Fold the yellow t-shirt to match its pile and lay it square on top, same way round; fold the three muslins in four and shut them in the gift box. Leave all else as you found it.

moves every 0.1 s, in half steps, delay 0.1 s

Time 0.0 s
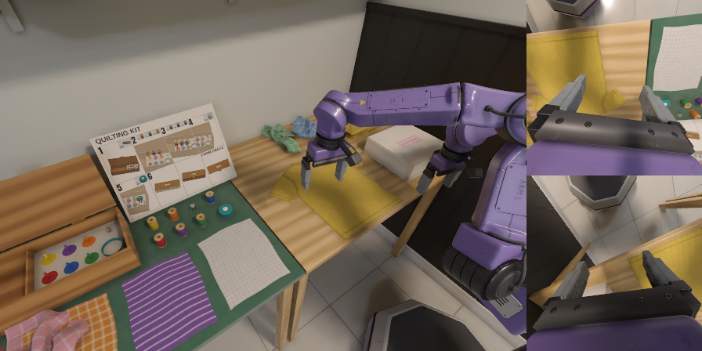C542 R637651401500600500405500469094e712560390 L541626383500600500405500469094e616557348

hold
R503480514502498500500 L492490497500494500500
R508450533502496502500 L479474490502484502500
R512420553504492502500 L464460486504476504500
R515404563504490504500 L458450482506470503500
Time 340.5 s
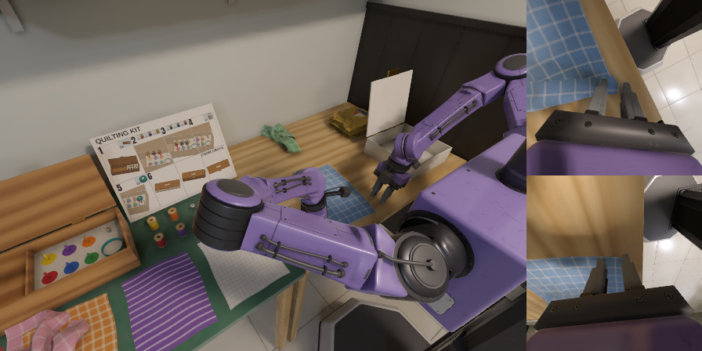C542 R599670407481598492554504416028e677573435 L548669373535594500492503400025e487576314

hold
hold
R493478513500500498500e506496497 L489478511499508506500
R487456528499500494500 L476460523497514510500
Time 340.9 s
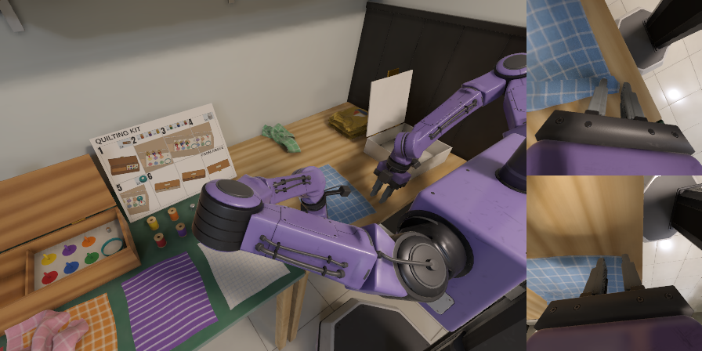C542 R599669407481598492554503416028e678573435 L548669374535594500492503400025e487576313

R478444543499500492500 L468448538498520516500
R473448551497500492500 L467450546498522518500
R466458560 L470460558500522518500e521472546
R461468569 L473470565502522518500e522480552
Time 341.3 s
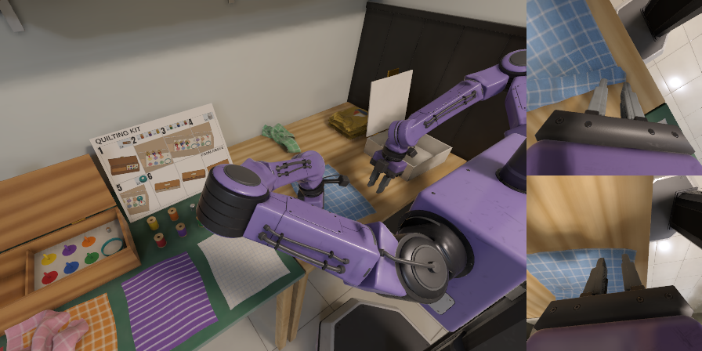C542 R596662413484598491554501416028e678570434 L543662379527596496481501402025e489572316

R456476577500500498500 L476478577504520516500e522488560
R453484585 L477482583506520515500e527490565
R450486594 L478486591506520515500e530494569
R446490598 L480488593506520515500
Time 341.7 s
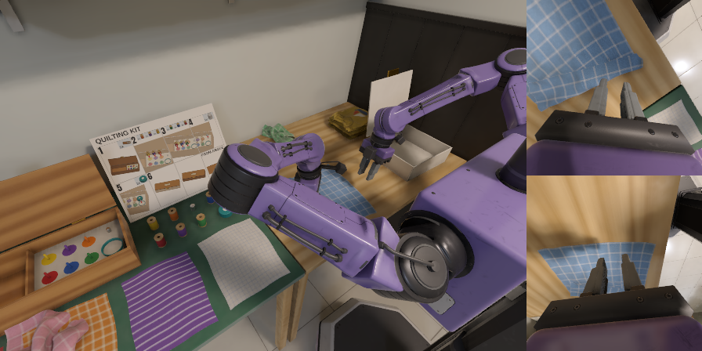C542 R588658427486599490554500416028e672570435 L539658393517598495469500405025e494568328

R446490600 L482492596506520515500
R446494598e453520513 L484494596505520513500
R448498596 L486500596505520513500
R450504594 L490504596505520512500e538522570
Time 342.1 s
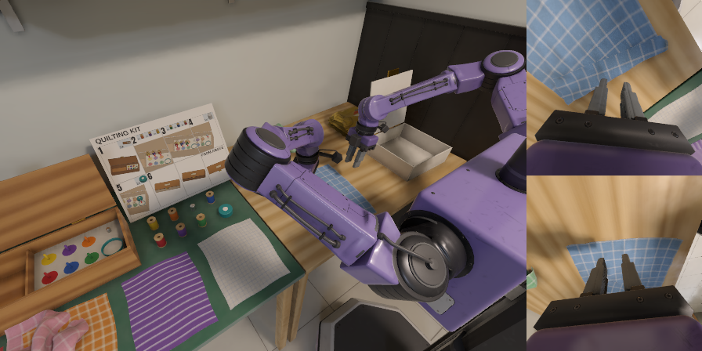C542 R580656441486599490554500416028e667571437 L536657406510599496460500408025e498568337

R452508594 L496512597507520511500e540528570
R452512594 L502518598507520509500e542536570
R452518594 L509524600507520509500e548540571
R455520589 L510526595507518509500e552542569
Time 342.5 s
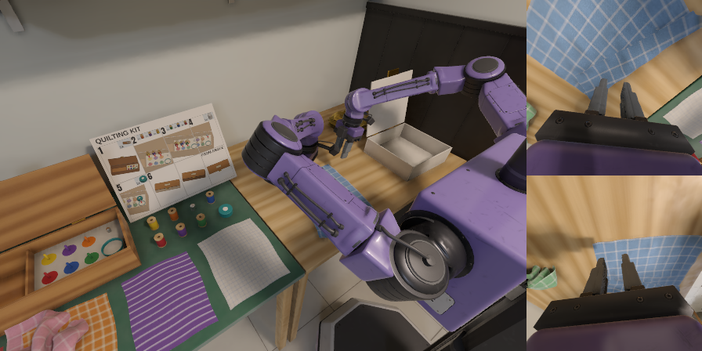C542 R572658455486599490554499416028e658576438 L536658421504600498450500413025e505572348

R469516564 L510520571
R482510536
L501504514502502502500
L500500502
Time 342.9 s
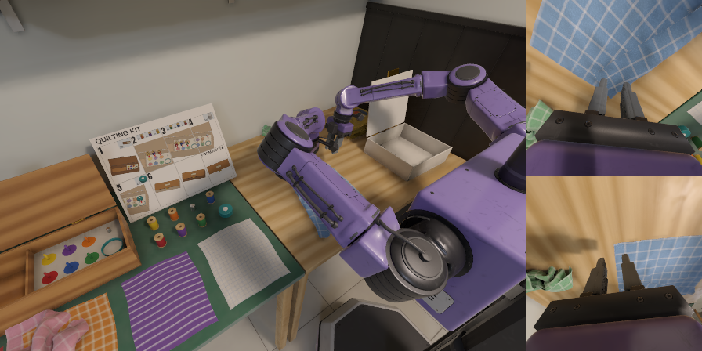C542 R568660465486598490554499416028e650581439 L537661432500600499445500417025e511578357

hold
hold
L508528519500506500500
L518552538498510502500
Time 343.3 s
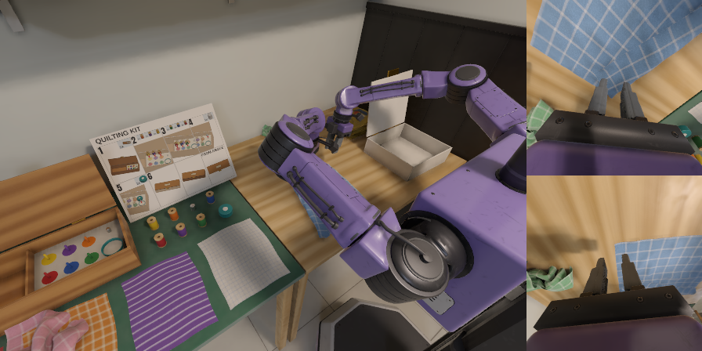C542 R567660465486598491554500416028e649581439 L537661432500600500444500417025e512578357

L526572552498512502500
L526574554498512502500
L518566538
L510552521e522546520
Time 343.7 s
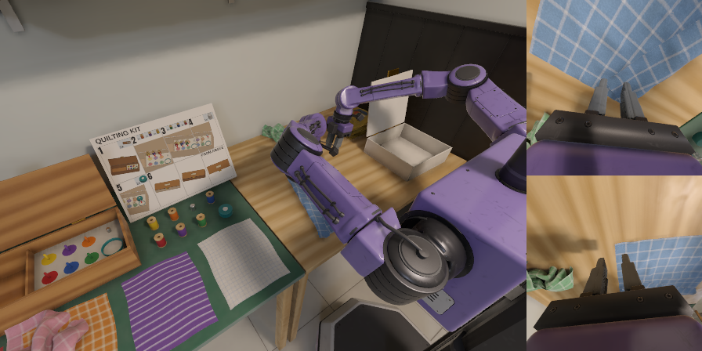C542 R567660465485598491554500416028e649581439 L540672439499600498439498420025e518585364

L503536508
L500522502
hold
hold
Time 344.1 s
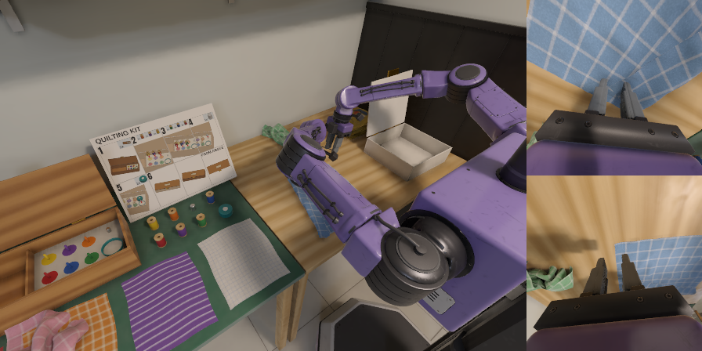C542 R567660465486599491554500416028e649581439 L541678441499600499438498421025e521592366

L500502500
hold
hold
L500502500500500500494
L500502502
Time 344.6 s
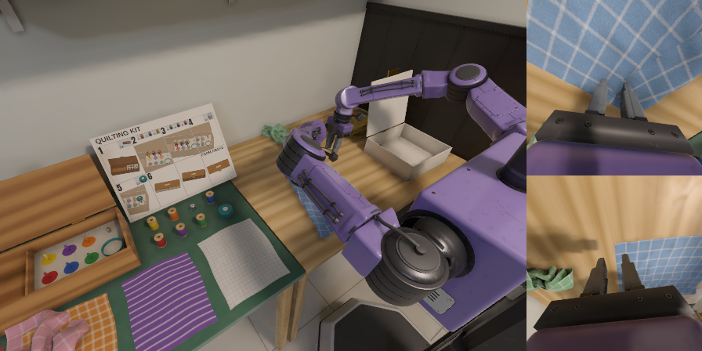C542 R567660465485599491554500416028e649581439 L541678441499600499438499421020e521592366

L500502502500500500494
L502502502
L502502502500500500495
L502502504
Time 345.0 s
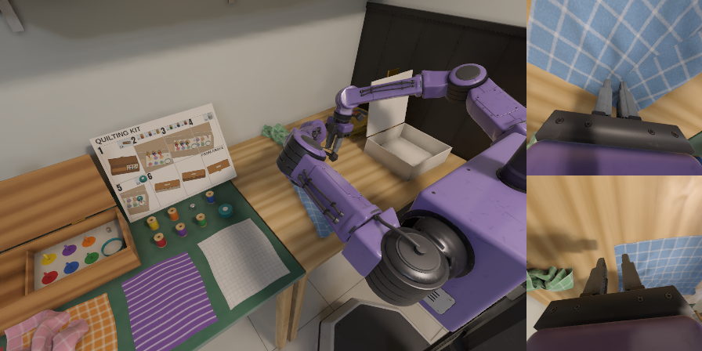C542 R567660465485599491554500416028e649581439 L541678441499600499438499421008e521592367

L502502502500500500497
hold
L502502500500500500497
hold
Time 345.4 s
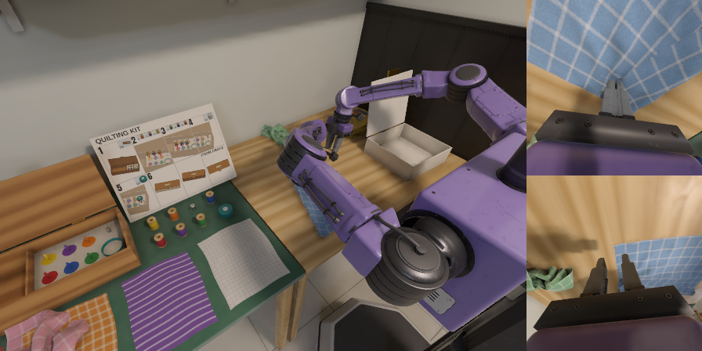C542 R567660465485598491554500416028e649581439 L542678442499600499439498421001e522592367

hold
L500492500502504498500
L498478498502508498500
L491460495502518498500
L489450493502522498500
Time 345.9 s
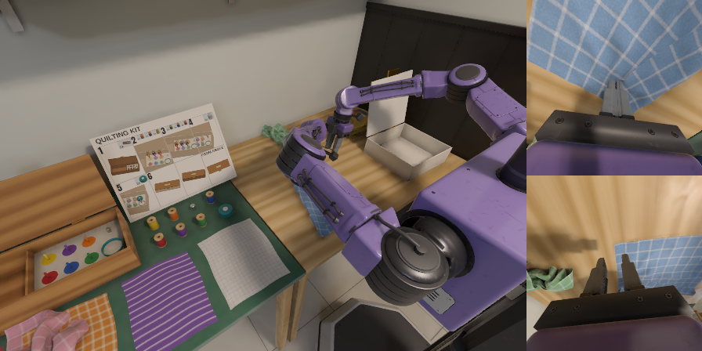C542 R567660465485598491554500416028e649581439 L541676442500600500437499423001e521591366

L491458493500520500500
L494474497500512500500
L498490498
hold
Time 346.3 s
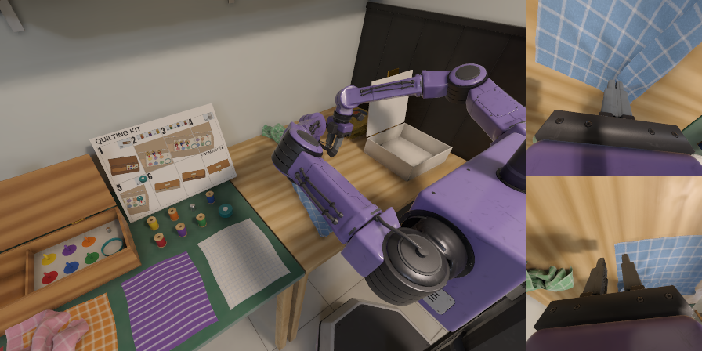C542 R567660465485598491554500416028e649581439 L540670441500600500429500429001e519587364

hold
hold
R498502498 L489490495500514500500
R498506498502500498500 L479480492500528500500e478498484
R496510498 L471472489500540500500
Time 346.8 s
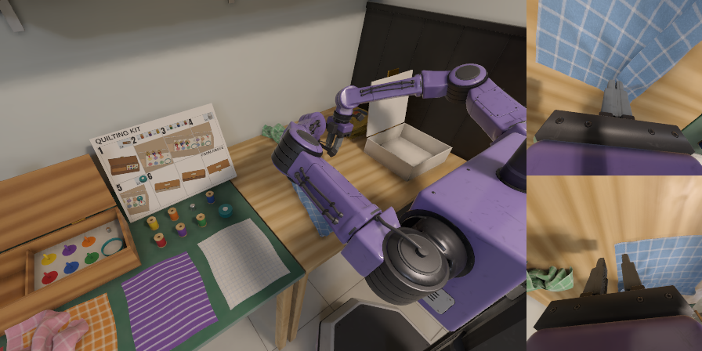C542 R567660465485598491554500416028e649581439 L540670441500600500429500430001e519587364

R496512496504502496500 L466470487500544500500
R496512496504502496500 L466472487500546500500
R496512496504502496500 L464476488500546500500
R496510496502502496500 L466480487500546500500
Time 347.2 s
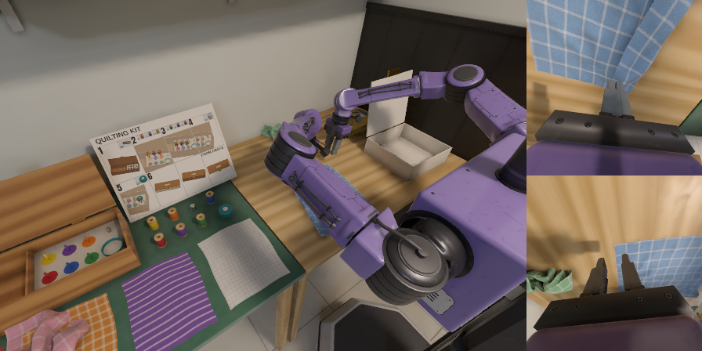C542 R567662465488599492554500416028e647581439 L534665439500600500413500450001e513586360

R496512496502502496500 L466484487500546500500e474504481
R496512498502502496500 L464486488502548500500e472506479
R496512498504502496500 L466488487502548500500e471508477
R496512498504502496500 L465488490502550500500e473508477
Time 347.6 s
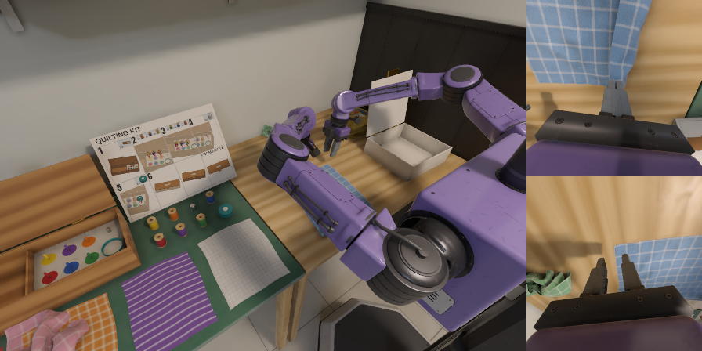C542 R566664464490599493553500415028e645582438 L529662437500600501403500474001e509586357

R496512496504502496500 L467490489502548500500e473510475
R498512496502502496500 L467492489502550502500
R498512496502502496500 L467494489504548502500
R498512496502502496500 L467496489504548500500
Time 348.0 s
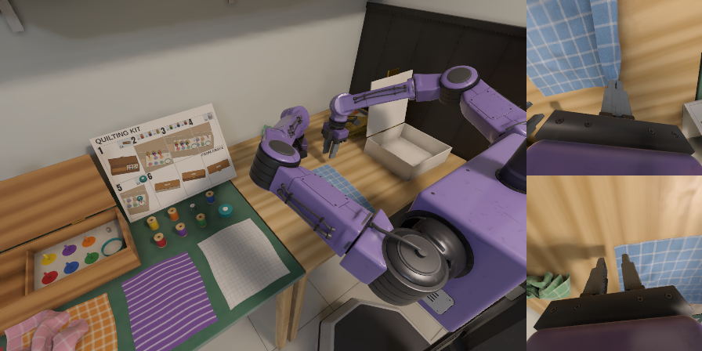C542 R565666464492600495552500415028e643582438 L524661435500600502400500497001e506587354

R496512498502502496500 L467500489504548500500
R496512498502502496500 L467504491506548497500
R498512498500502496500 L467510491506548497500
R498512498499502494500 L465514494506548497500
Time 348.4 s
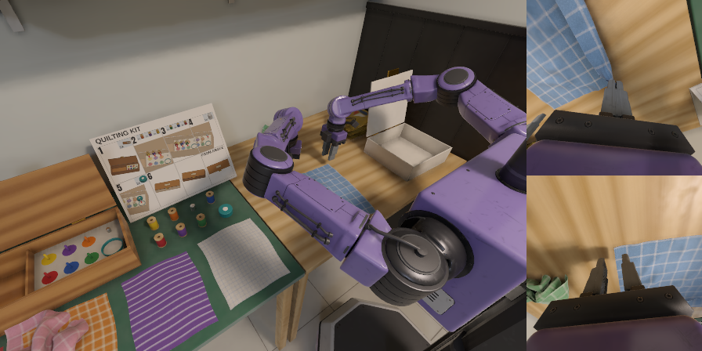C542 R565668464494600496551499414028e641583438 L519661434501600504403500523001e502589351

R498512496 L467516493506548497500e480528478
R498512496499502494500 L469518493506548497500e482530482
R498512498 L469520491506548497500e482532480
R498514498499502494500 L471522493506548497500
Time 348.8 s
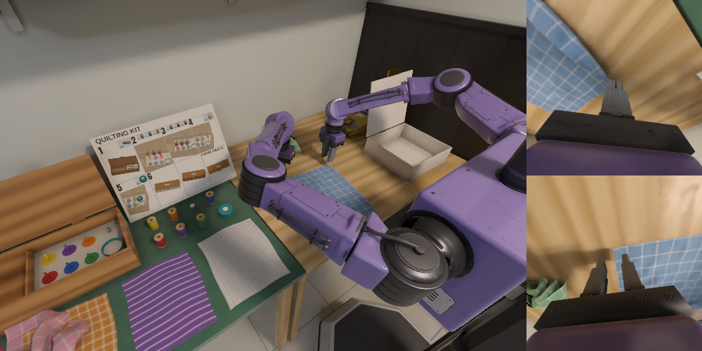C542 R565669463497600495550498413028e639584437 L514663433504600507412501548001e499592348

R498514498 L475524493508548495500
R498512498501502494500 L477528492508548495500
R498512498 L479530492507546493500
R498512496502502496500 L479534494505546493500
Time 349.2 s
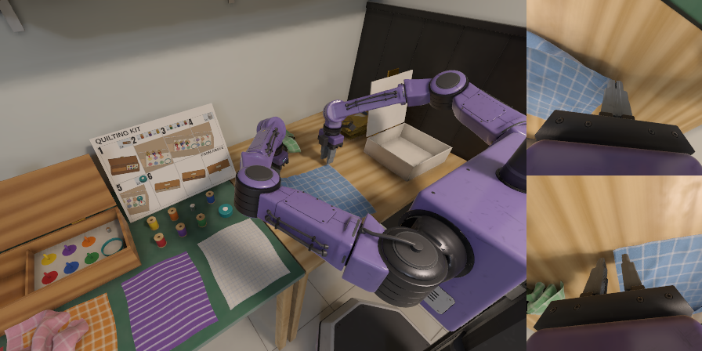C542 R564672463500600495549496413028e637585437 L510667432509599509428500569001e497597345

R498512498500500496500 L481536494505542493500
R500510498500500496500 L488528497506532495500
hold
L498504498502508500500
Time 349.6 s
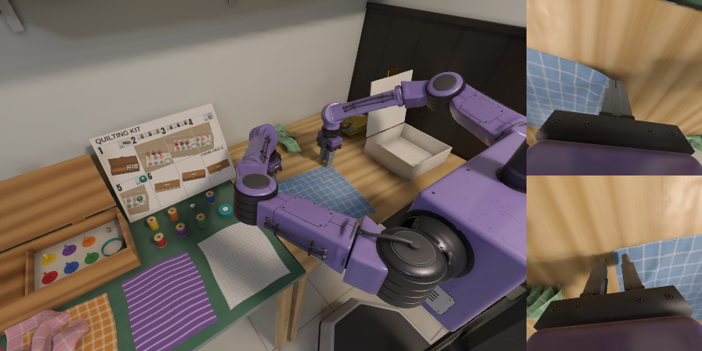C542 R564674463502600495549495413028e634586436 L507672431514599509445500584001e496601344

L500500498
R500498500
hold
R500506500
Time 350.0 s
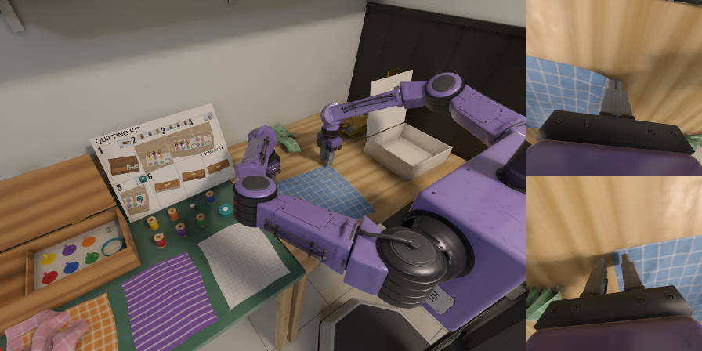C542 R564674463503600496549495413028e634586436 L506673430515598509448500586001e496602343

R500518500
R500526500
R500526500
R500518500
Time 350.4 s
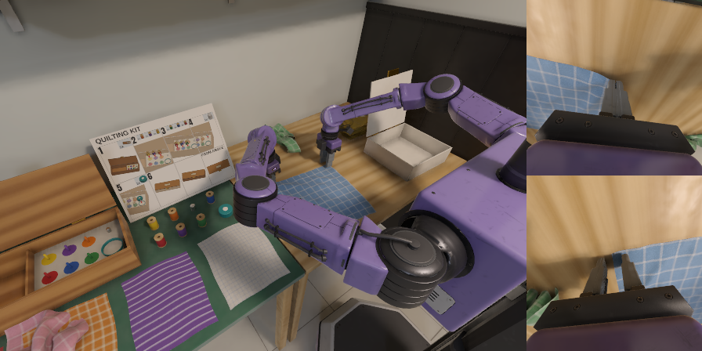C542 R564676463503600496549495413028e634587436 L506673430515598509448500586001e496602343

R500510500
R500504500
hold
hold
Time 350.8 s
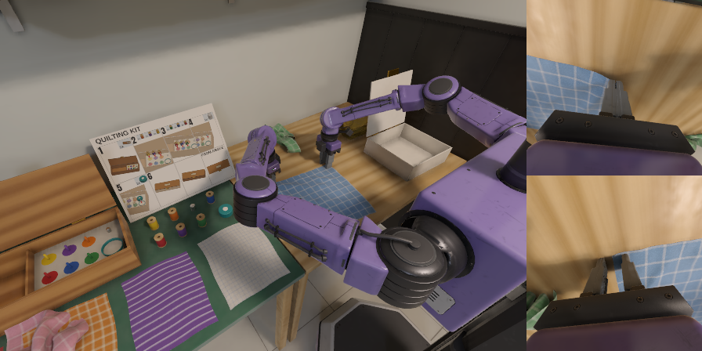C542 R564678463502600496549495413028e633588436 L506673430515598509448500586001e496602343

R502504498500500500494
hold
R504504496500500500494
R503504494
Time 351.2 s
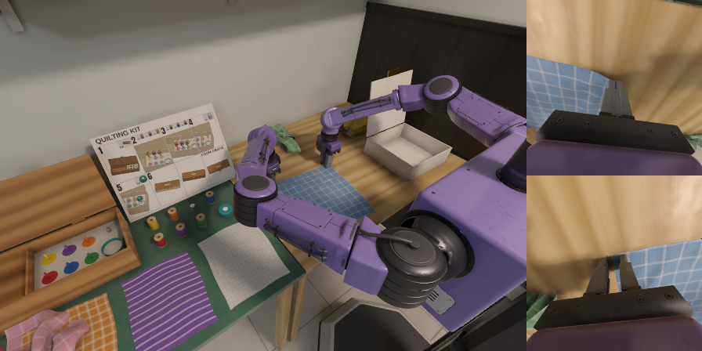C542 R564678463502600496549495413016e633588436 L506673430515598509448500586001e496602343

R503504494498500500495
R503504494e506506503
R502504496500500500497e504508504
R502504498
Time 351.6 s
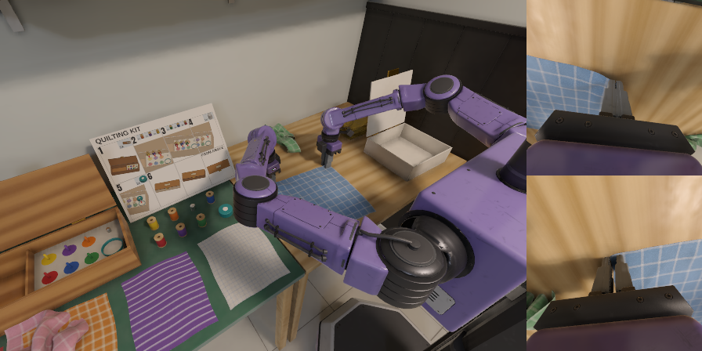C542 R564678462502600496549495413008e634588436 L506673430515598509448500586001e496602343

R502506498500500498497
hold
hold
hold
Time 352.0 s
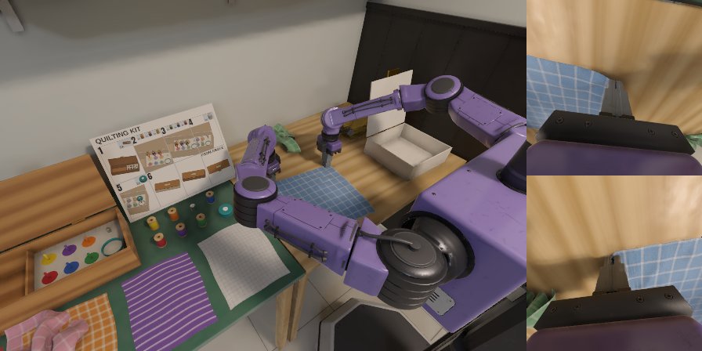C542 R564677462502600496549495413004e634588436 L506672430515598509448500586001e496602343

R504510500500500500497
hold
R502510502
hold
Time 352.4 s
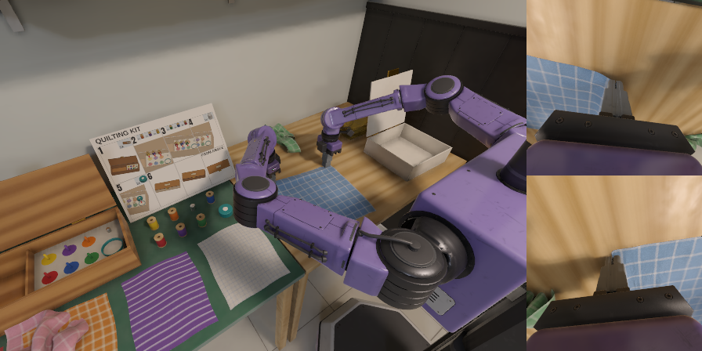C542 R564677461502600496549495413002e634588436 L506673430515598509448500586001e496602343

hold
R502510502500500500504
R506500497 L505496493500502500500
R509486487502500504500 L514488478500504500500e486496477
R514468476505500506500 L522476463502506502500e476488462
R515454468505500510500 L527468451e471482451
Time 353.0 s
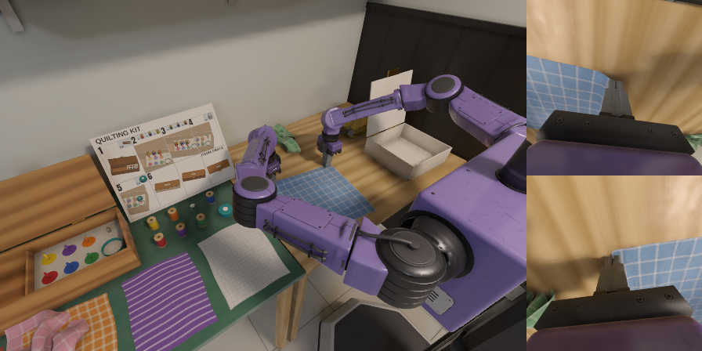C542 R565677461501600496549496413002e637585437 L507672429515598509449500586001e494601341

R518446460505500510500 L528460445504504504500e468476447
R520446458505500508500 L528456445e470474445
R521446453505500506500 L526452445504502502500e474476442
R525446447 L526452445502502502500
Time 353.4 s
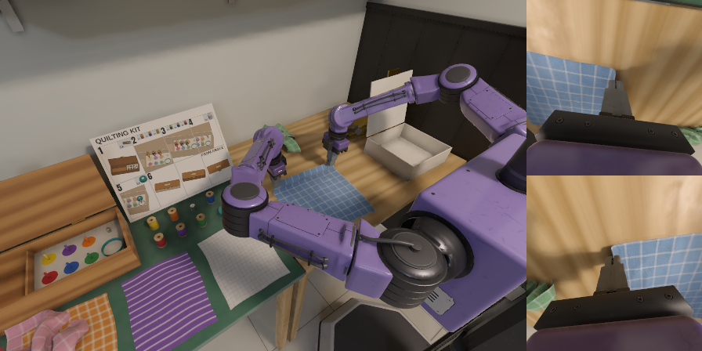C542 R567670456497600499549501413002e643580437 L511667422513598511451497587001e490598334

R528448441502500502500 L528456441504502502500
R529452437502500502500 L530462439504500504500
R531458434502500502500 L531470436
R533466432504500502500e539458486 L531474434504500502500
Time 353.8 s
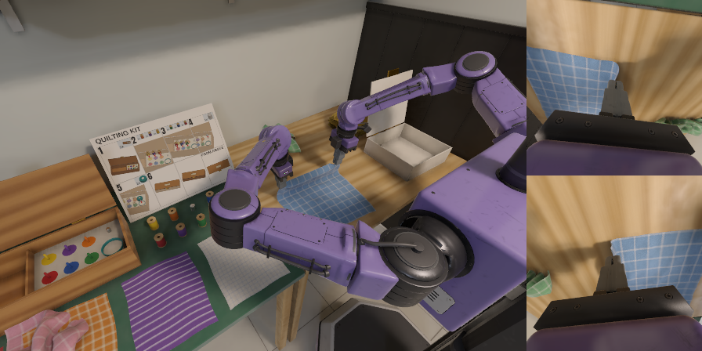C542 R572661446495600502548504413002e651569435 L516659412512598514451494587001e486593323

R533474428504500502500e537464486 L531482434502500502500
R535480428504500502500 L531490432504500502500
R532490426 L533502432502500504500
R535502428502500502500 L533512432504500504500
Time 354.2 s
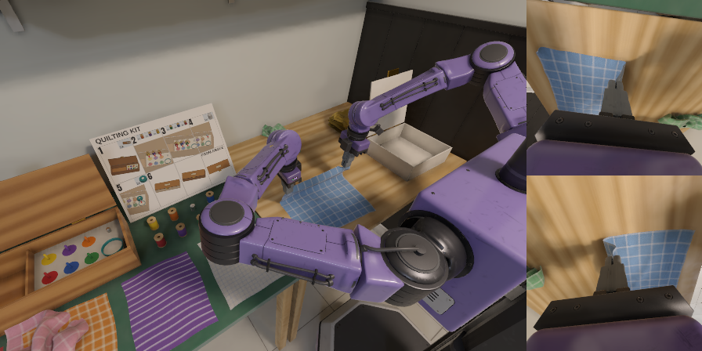C542 R576657436494600504548507413002e655564434 L520656403511598516451491587001e485592316

R535514428502500502500 L533522434e492512449
R535526430504500504500e507486493 L531528436504502502500e495518450
R531534432e500492496 L530534439504502502500
R531542434e492498497 L528540441
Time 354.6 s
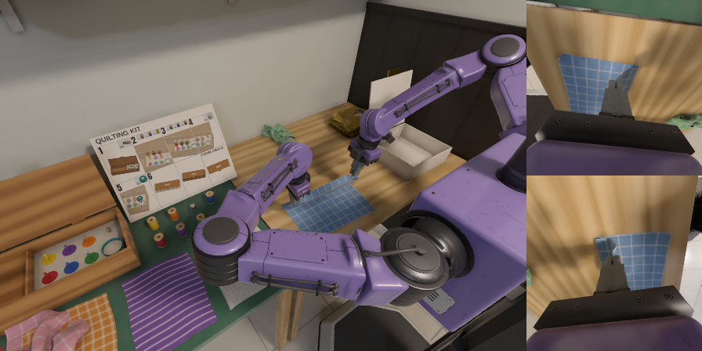C542 R581658425492600506548509413002e657560432 L525659392509598518451489587001e483593308

R530548439502500502500e482500498 L526546445502500502500
R528552441502500502500e474502499 L527552447502500504500
R526558443502500502500e466506502 L527556449502500504500
R526560445502500502500e460512502 L525558449504500504500
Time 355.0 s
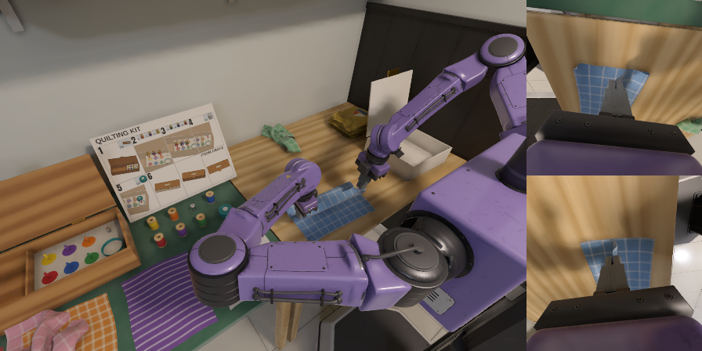C542 R587666414491599508548511413002e654560431 L530667382508598520452486587001e483597300

R521550453502500502500 L522546457
R515532470 L513530472
R506516485
hold
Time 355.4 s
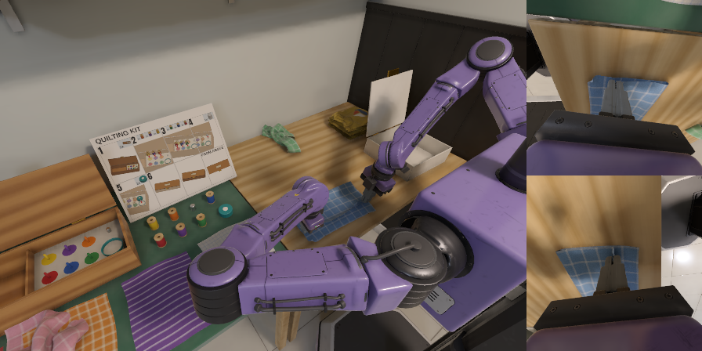C542 R590673407490599509548512413002e649562432 L533673376506597522452484586001e484600297

hold
hold
hold
R505504489502500502500 L507504489
R508510481 L514510478502500502500
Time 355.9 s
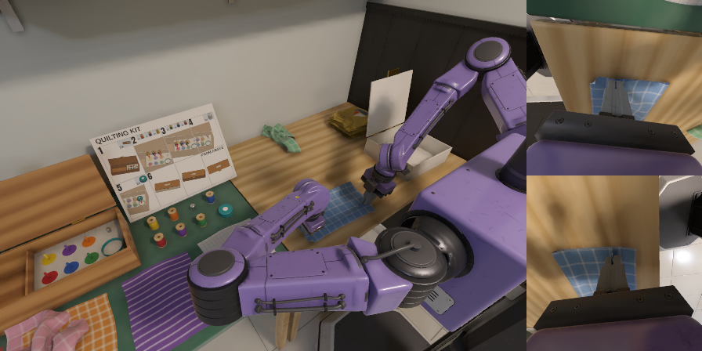C542 R590674407490599509548512413002e649562432 L533674376506597522452484586001e484600297

R513514470 L521512468
R513512468 L522510463
R512508477 L515506472
L508504485
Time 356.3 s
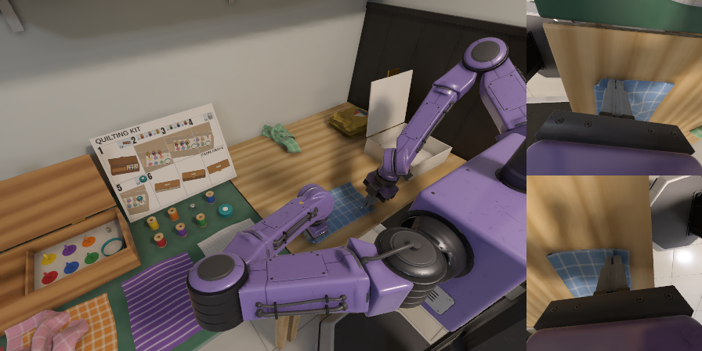C542 R592676403489599510548514413002e646562431 L536676371506597523452483586001e484601294

R504502496
hold
hold
hold
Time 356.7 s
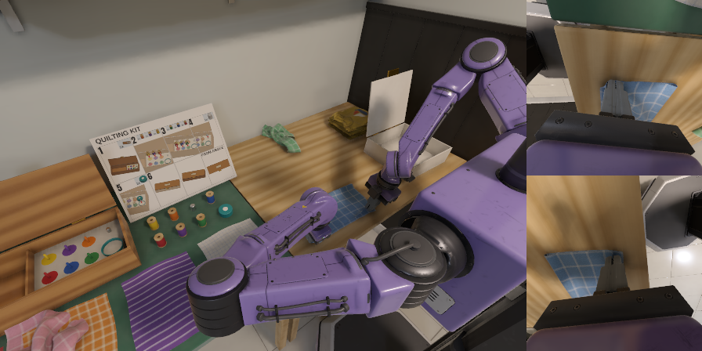C542 R592676402489599510548514413002e645562431 L537676370506597523452483586001e484601293

L499500494
L499500492
L499500492
hold
hold
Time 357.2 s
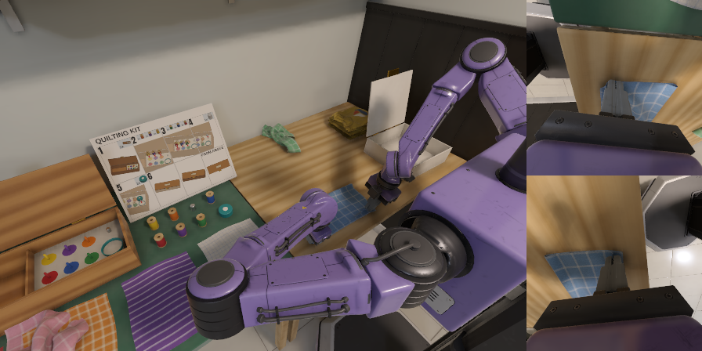C542 R592676402489599510548514413002e645562431 L537676369506597523452483586001e484601292

L500500498
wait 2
R500500500500500500540 L500498500500500500529
R500500500500500500540
R500500500500500500537
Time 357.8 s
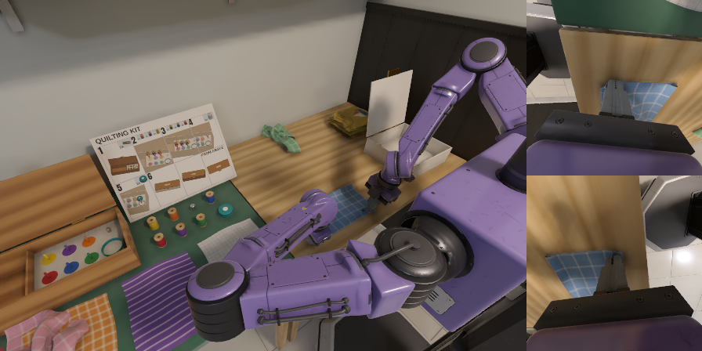C542 R592676402489599510548514413007e645562431 L537676369506597523452483586006e484601292

hold
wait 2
R500488500 L500496500
R500468500 L500494502
R500458500e527476491
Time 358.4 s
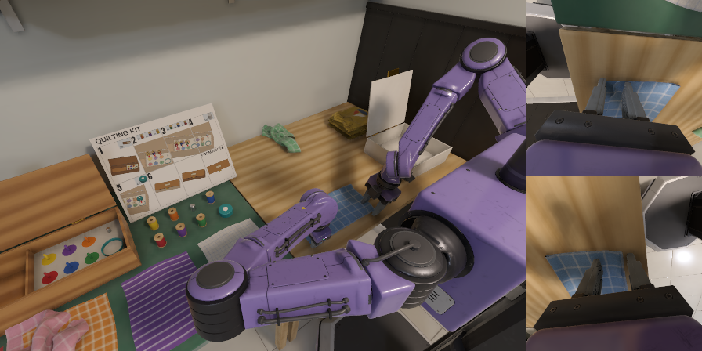C542 R592676402489599510548514413044e646561430 L537676369506597523452483586030e484601292

hold
hold
R500496500
hold
